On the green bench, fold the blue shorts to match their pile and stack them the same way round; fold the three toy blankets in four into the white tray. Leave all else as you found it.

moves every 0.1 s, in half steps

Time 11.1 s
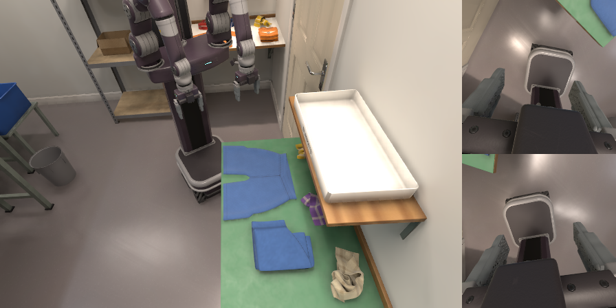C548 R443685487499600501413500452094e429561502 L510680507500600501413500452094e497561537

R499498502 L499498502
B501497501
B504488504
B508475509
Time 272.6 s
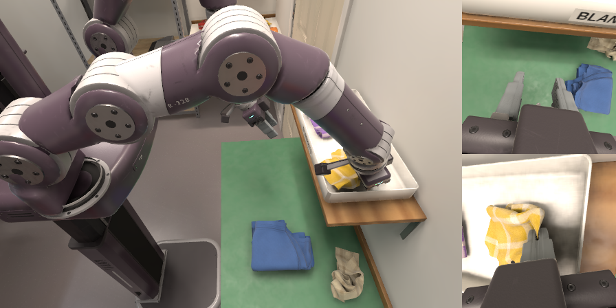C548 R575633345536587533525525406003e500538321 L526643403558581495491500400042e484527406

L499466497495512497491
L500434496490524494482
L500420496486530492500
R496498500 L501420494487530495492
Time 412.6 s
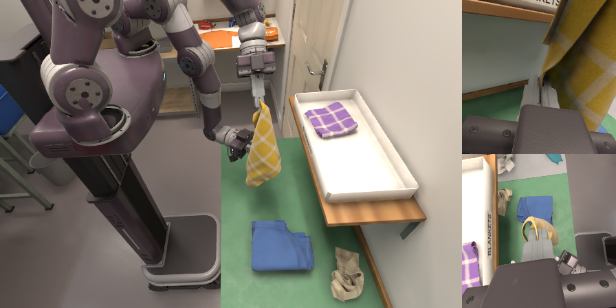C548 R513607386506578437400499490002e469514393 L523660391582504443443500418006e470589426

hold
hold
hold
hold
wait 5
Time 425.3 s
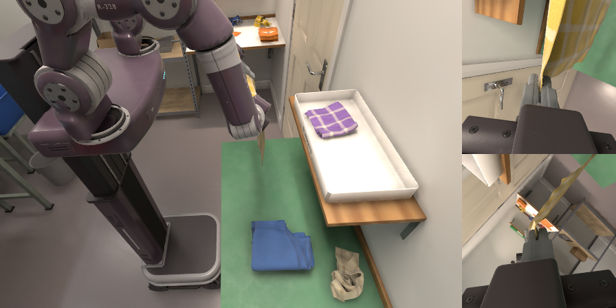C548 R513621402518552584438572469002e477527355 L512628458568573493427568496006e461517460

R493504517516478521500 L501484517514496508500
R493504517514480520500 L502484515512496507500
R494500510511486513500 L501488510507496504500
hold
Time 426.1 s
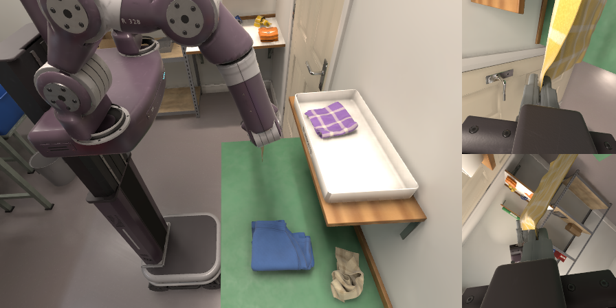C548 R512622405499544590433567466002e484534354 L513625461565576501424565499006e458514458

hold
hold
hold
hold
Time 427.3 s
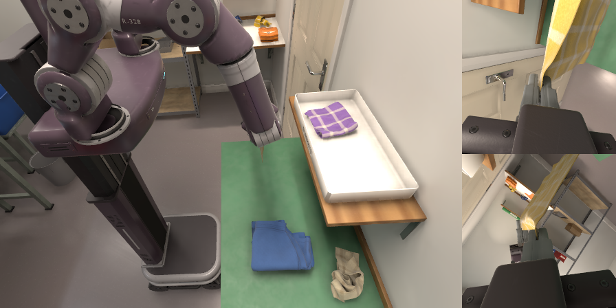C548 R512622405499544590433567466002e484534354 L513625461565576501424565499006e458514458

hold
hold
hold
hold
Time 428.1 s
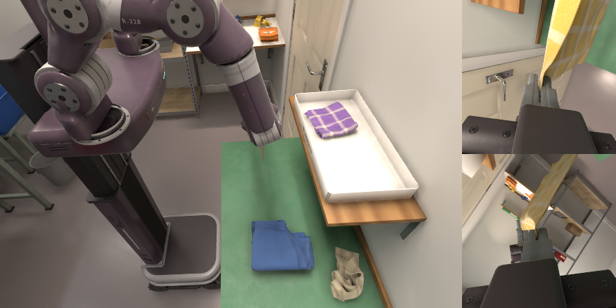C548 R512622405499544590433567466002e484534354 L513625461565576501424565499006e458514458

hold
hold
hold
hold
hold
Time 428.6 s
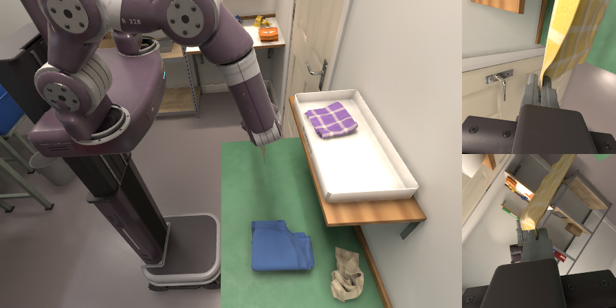C548 R512622405499544590433567466002e484534354 L513625461565576501424565499006e458514458

hold
hold
hold
hold
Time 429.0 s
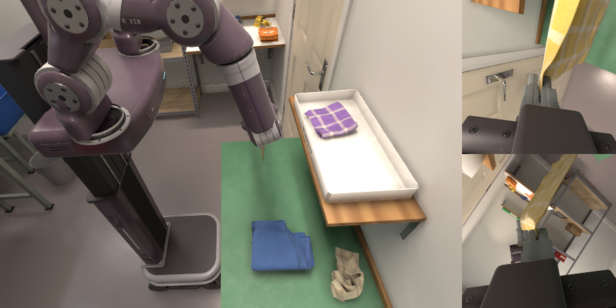C548 R512622405499544590433567466002e484534354 L513625461565576501424565499006e458514458

hold
hold
hold
hold
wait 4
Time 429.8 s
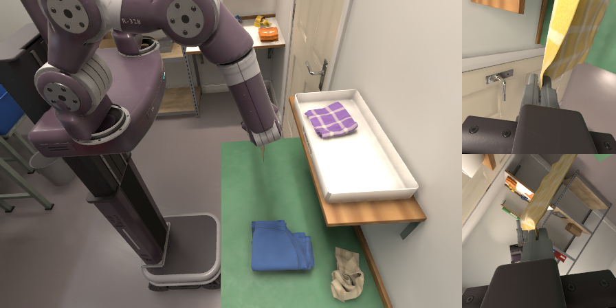C548 R512622405499544590433567466002e484534354 L513625461565576501424565499006e458514458

hold
hold
hold
hold
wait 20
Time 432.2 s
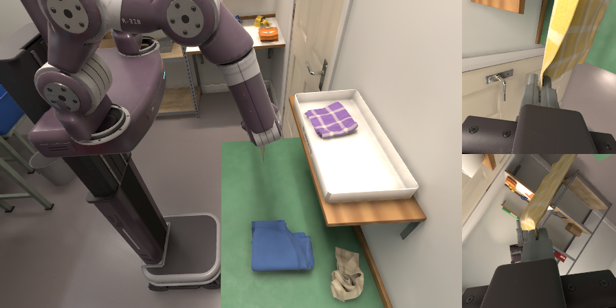C548 R512622405499544590433567466002e484534354 L513625461565576501424565499006e458514458

hold
hold
hold
hold
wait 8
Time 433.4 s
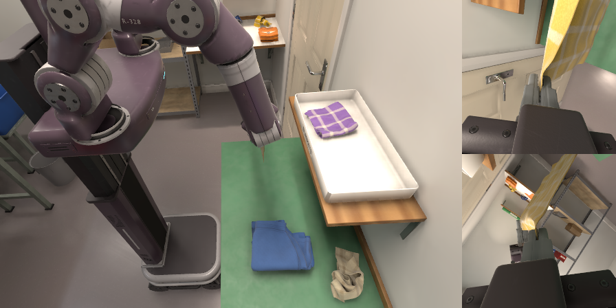C548 R512622405499544590433567466002e484534354 L513625461565576501424565499006e458514458

hold
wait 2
R482502499 L484502500501500503500
R469504498499500497500 L467506501501500505500
R462506498499498497500 L460508502500500507500
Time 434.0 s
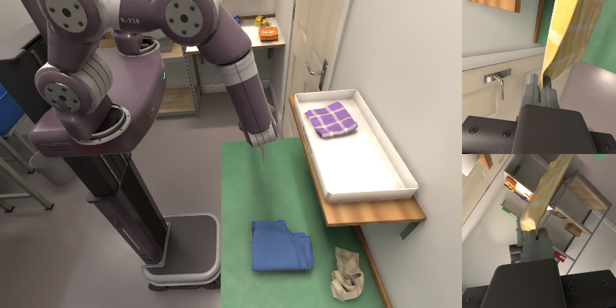C548 R510623405499544590434567467002e483533354 L510626461563578501422563499006e458513458

R462506498 L460506502500500507500
R462506498501498498500 L461508503500500507500
R464504497 L463508504500500507500
R463506499 L461508503499500509500
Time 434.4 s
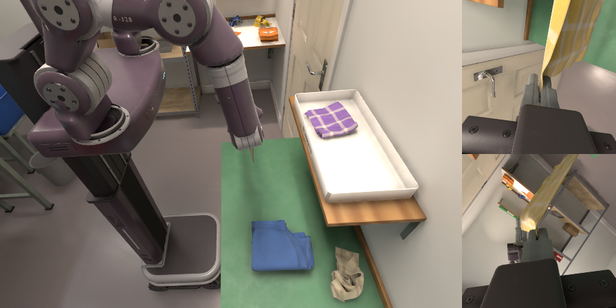C548 R503624405499544590435568466002e481533354 L503627461560580501420560499006e456513459

R466506498499498497500 L464506502500500507500
R475504499 L476504502500500504500
L488500500
hold
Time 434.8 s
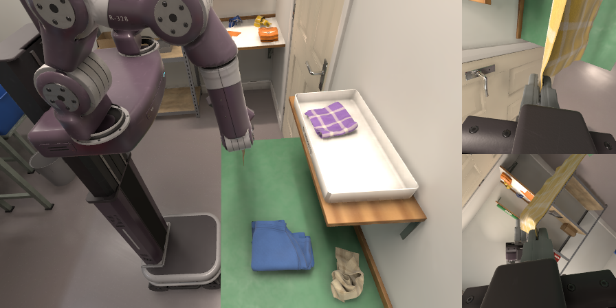C548 R497625405499544590436569465002e480533353 L498629462556583501417556499006e455512459

hold
hold
L499500502
R497504498 L497506501
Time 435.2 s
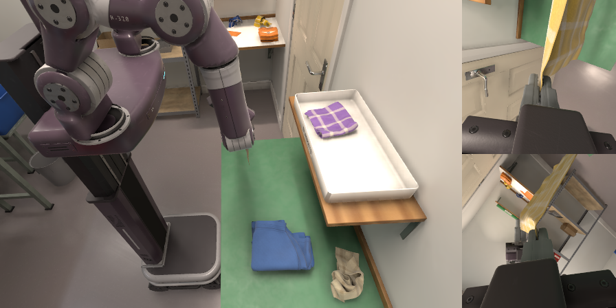C548 R498625405498544590436569465002e480533353 L498629461556583501417556499006e455512459

R497518498e496520500 L497518501e516518505
R498532499e498534499 L497532501e519532504
R498538499e503538499 L497538501e512540503
R498534499e503532499 L500532500e503534502
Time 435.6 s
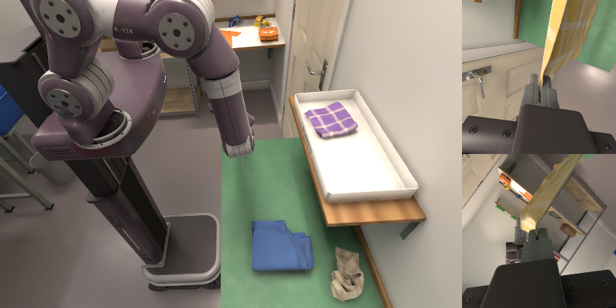C548 R498631405498544590436569465002e481539353 L498635462556583501417556499006e458518460

R497530498e500530500 L497530501e502530501
R497526498e498526499 L496526500e497528501
R497528498e500528500 L496528500e500530500
R498528499e500530500 L497526501e500530500
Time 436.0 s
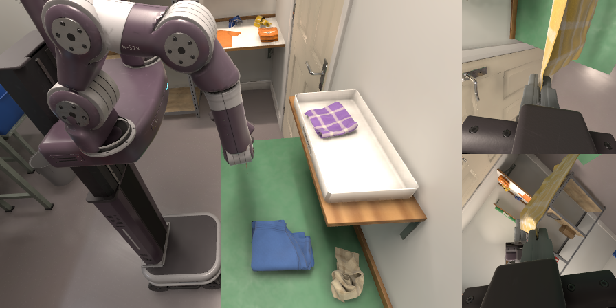C548 R497638405498544590436569465002e481545353 L497641462556583501417556499006e458524460

R498526499e498530499 L498526499e500530500
R498526499e498528499 L498526499e500530500
R498528499e501528498 L497528501e500530500
R498528499e500530500 L497528501e499530502
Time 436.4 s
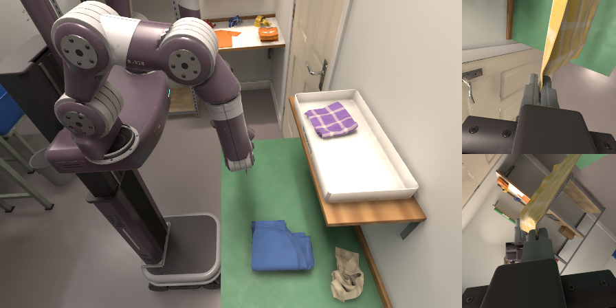C548 R498643405498544590436569465002e481552353 L498646461556583501417556499006e458530460

R498528499e500528500 L497528501e497530501
R498526499e498528499 L497526501e497528501
R497528498e500530500 L497528501e502532501
R497528498e500530500 L498528499e502532501
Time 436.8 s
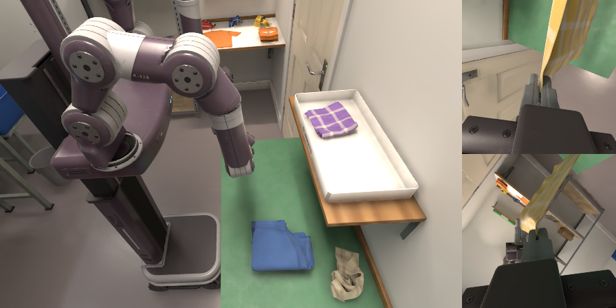C548 R498650405498544590436569465002e481558354 L497653462556583501417556499006e458536460

R498526499e500528500 L498526499e500530500
R498524499e498526499 L497524501e499528502
R498526499e501526498 L497526501e499528502
R498526499e500528500 L497526501e500530500
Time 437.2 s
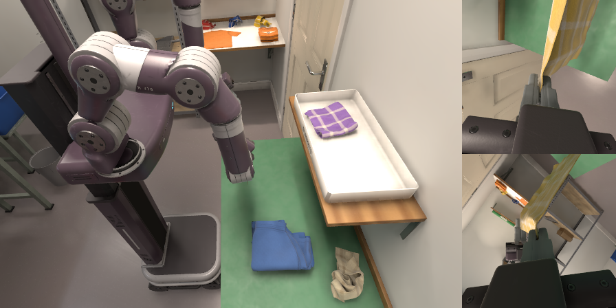C548 R498656405498544590436569465002e481564353 L498659462556583500417556499006e458542460

R498528499e501528498 L498528499e500530500
R498526499e498528499 L497526501e500528500
R498526499e498528499 L497526501e500528500
R497522498e498524499 L497522501e497526501
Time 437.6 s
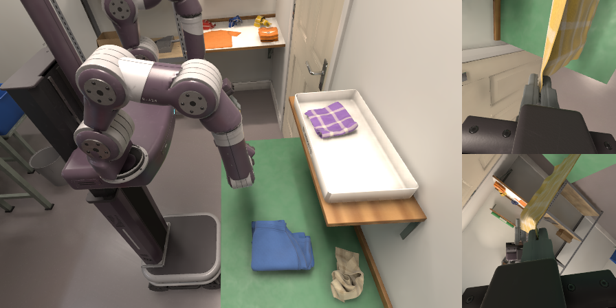C548 R498661405498544590436569465002e481570354 L498665462556583501417556499006e458548460

R497516498e496518500 L498516499e494518499
Re496508500 Le491508499
hold
hold
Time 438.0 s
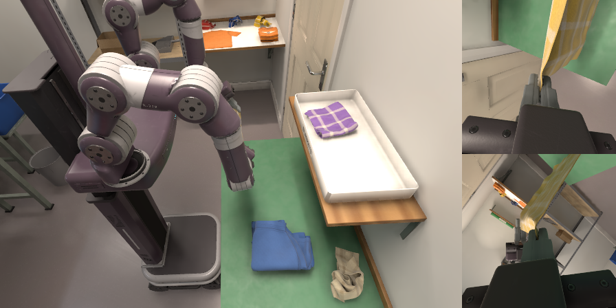C548 R498664405499544590436569465002e480572354 L498667461556583501417556499006e457550460

hold
hold
L497498501
L497498501
hold
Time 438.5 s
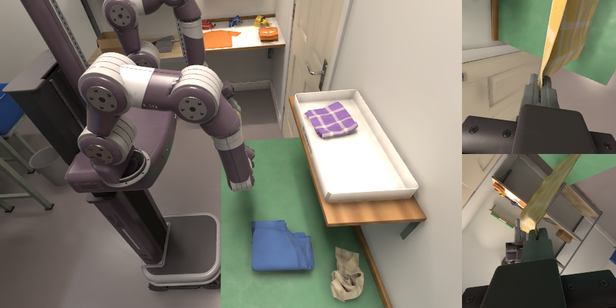C548 R498664405498544590436569465002e480572354 L498667462556583501417556499006e457550460

R498498499
hold
hold
hold
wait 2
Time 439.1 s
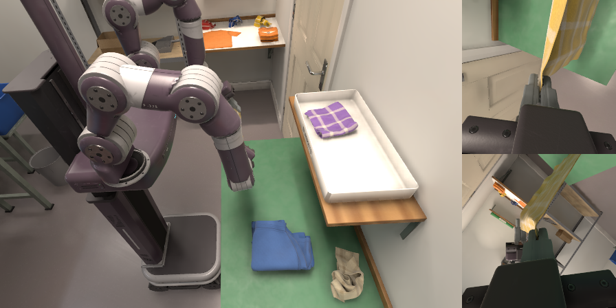C548 R498664405498544590436569465002e480572354 L498667462556583501417556499006e457550460

hold
hold
hold
hold
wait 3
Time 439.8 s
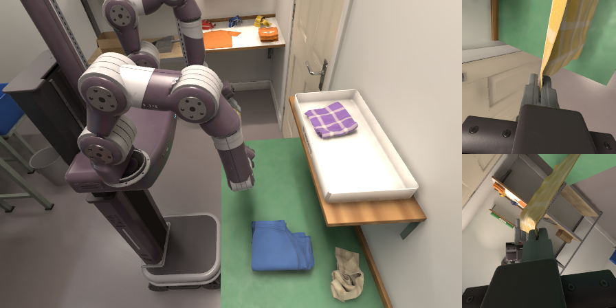C548 R498664405498544590436569465002e480572354 L498667462556583501417556499006e457551460

hold
hold
hold
hold
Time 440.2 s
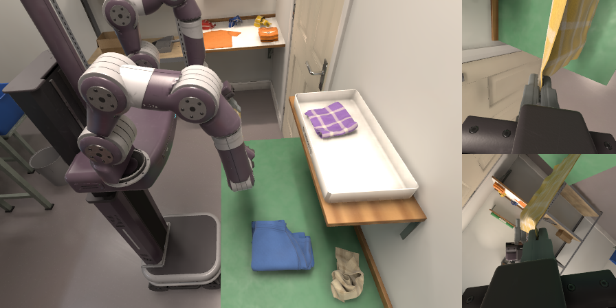C548 R498664405498544590436569465002e480572354 L498667462556583501417556499006e457551460

hold
hold
hold
hold
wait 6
